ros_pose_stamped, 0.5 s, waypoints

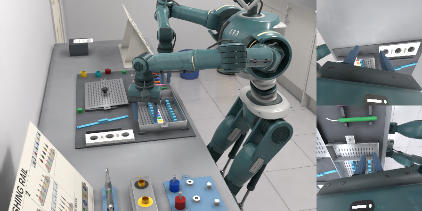R 368 -91 104, 1 1 -100, -98 -19 -1, 20. L 506 261 121, -1 -1 -100, 94 -33 -1, 59. Base. Camera 660 1443 785, -15 -88 -46, -99 17 -1
right_pose: {position: {x: 0.3684, y: -0.0905, z: 0.1035}, orientation: {x: -0.772, y: 0.635, z: 0.001, w: 0.006}}
right_gripper: {position: 0.0203}
left_pose: {position: {x: 0.5059, y: 0.2610, z: 0.1209}, orientation: {x: -0.816, y: -0.578, z: 0.007, w: 0.001}}
left_gripper: {position: 0.0593}
base: {forward: 0.0000, left: 0.0000, turn_left: 0.000}

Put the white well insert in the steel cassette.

right_pose: {position: {x: 0.3650, y: -0.2382, z: 0.1405}, orientation: {x: -0.847, y: 0.532, z: 0.000, w: 0.001}}
left_pose: {position: {x: 0.6200, y: 0.2031, z: 0.0807}, orientation: {x: -0.721, y: -0.693, z: 0.006, w: -0.001}}
left_gripper: {position: 0.0760}
